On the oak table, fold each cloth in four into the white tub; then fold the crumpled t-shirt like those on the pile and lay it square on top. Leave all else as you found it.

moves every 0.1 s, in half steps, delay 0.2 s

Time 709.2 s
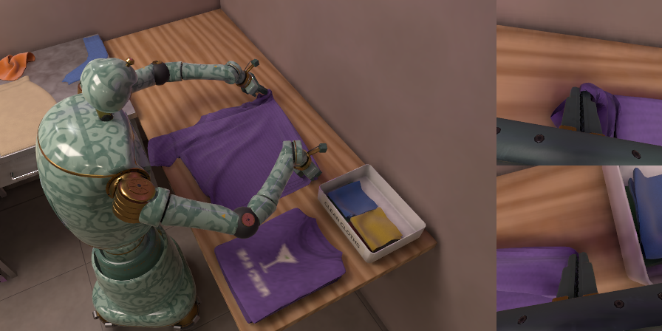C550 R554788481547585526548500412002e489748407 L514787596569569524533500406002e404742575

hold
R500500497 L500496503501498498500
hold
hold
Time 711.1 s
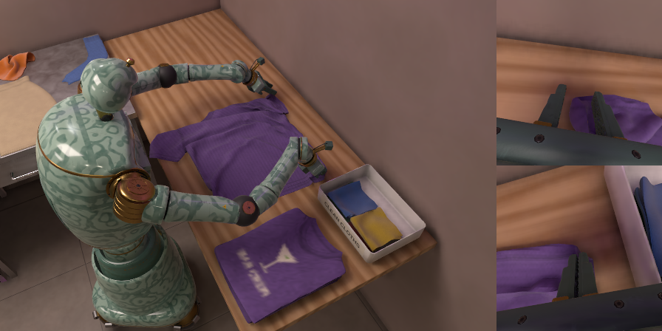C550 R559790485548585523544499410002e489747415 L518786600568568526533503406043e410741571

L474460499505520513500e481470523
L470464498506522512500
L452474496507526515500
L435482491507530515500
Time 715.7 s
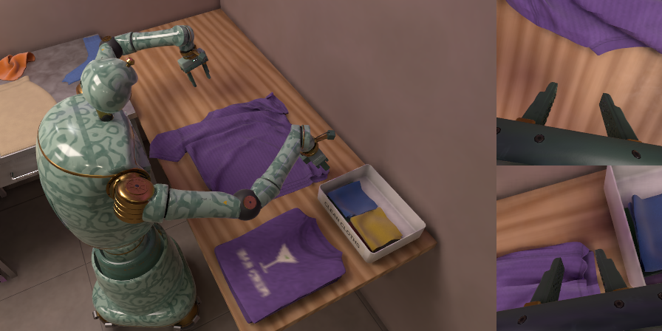C550 R559779486545587522545499410045e491742416 L442767592524597493418516445060e358722592

R426496526490466498500 L499502516498490503500
R426496526490466498500e500504483 L499502516499488502500
R424496528490464498500 L500502514499488502500
R424496528491464499500 L500500514499490502497
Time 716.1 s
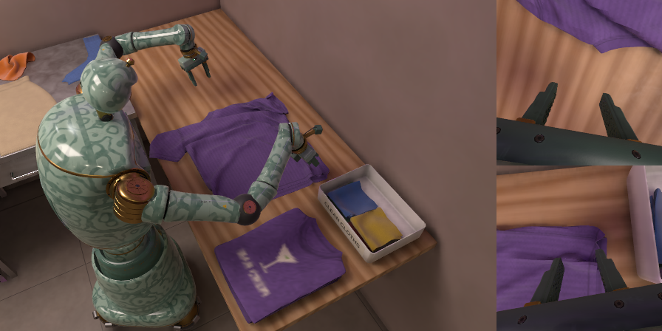C550 R549778489543587525558495419045e491744414 L442767594523597493420515441060e358722592

R423496527488464499500 L500500514499490502500
R423498527488464499500 L499502516499488502500
R424496528490464498500 L499502516499488502500
R426496526491464499500 L500500514499490502500
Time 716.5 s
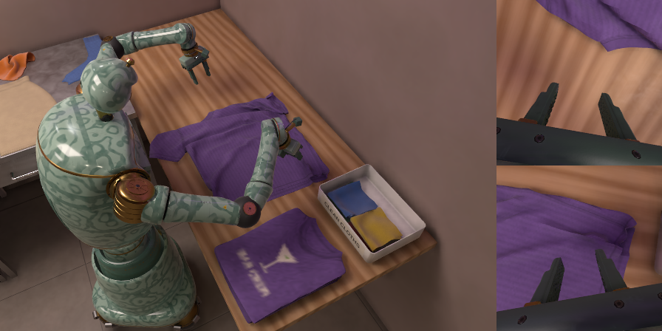C550 R531778496537588529579487440045e491744412 L442767598522597494426513434057e359722592

R424496525488466499500 L500500514499490502500
R423496527488466499500 L499502516499488502500
R423496527490464498500 L499502516499488502500
R426496526490464498503 L500502514499490502500
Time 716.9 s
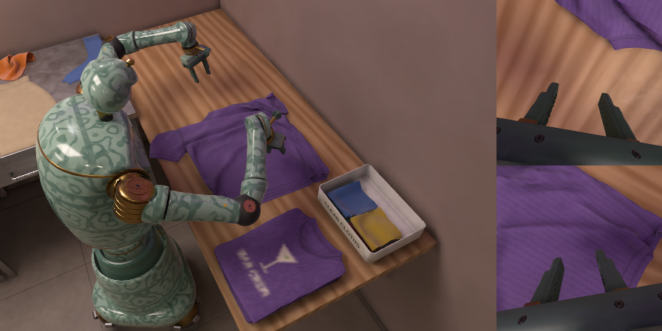C550 R515777501530590531591482463045e490744414 L442768601521598495431511428057e360722592

R427496524490464498500 L501500513499490502500
R424496525490464500500 L500500514499488502497
R424496525490466500500 L499500516499488502500
R424496525490466498500 L499502516499488502500
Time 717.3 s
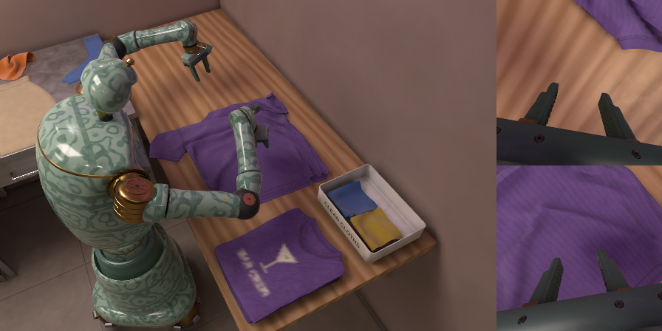C550 R501776506525592532597479486048e490744418 L442769604520598495436509423057e361723592

R427494524490466498500 L500502514499490502500
R425496523490466498500 L500502514500490503500
R425496523490464498500 L500500514500490503500
R424496525490464498500 L500500514499488502500
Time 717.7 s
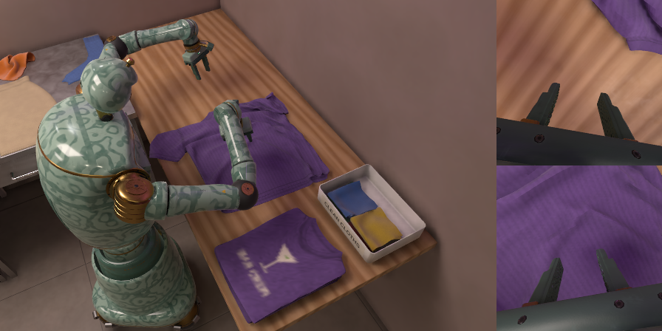C550 R486775511518594530597477512048e489742426 L442769608519598496443508418054e362723592

R424494525490466498500 L500502514499488502500
R424496525491466499500 L500502514499490502500
R425496523491466499500 L499502516499490502500
R426496522490466498500e474496550 L499500516499488502500
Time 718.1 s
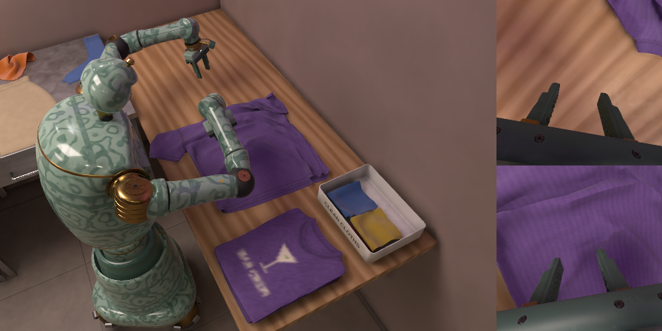C550 R468774517512596527588477541048e486739435 L443770611518598497451506413054e364723592

R426494522490464498500 L500500514499488502500
R425496523488464499500 L500500514499490502497
R425496523490466498500 L500502514499490502500
R425496523491466499500 L500502514499488502500
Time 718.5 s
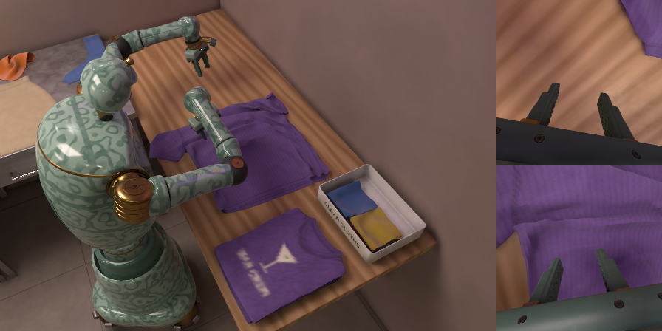C550 R452774522507597522574480564048e481738446 L443770615517599497458504409053e365722592

R423494522491464499500 L500502514499488502500
R426496522490464498500 L500500514499490502500
R426496522490466498500 L500500514499490502500
R425494523490466498503e447496551 L500500514499488502500
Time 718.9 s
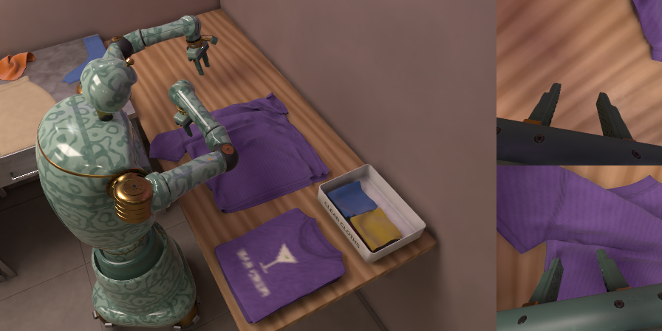C550 R437773526504599516555484582048e474735457 L443771618515599497465502406051e367723592

R426494522491466499500e445496547 L500500514499488502500
R430496519491466499500e456458542 L500502514499490502500
R458496512497480498500e478448524 L499500509499494502500
Re494472508
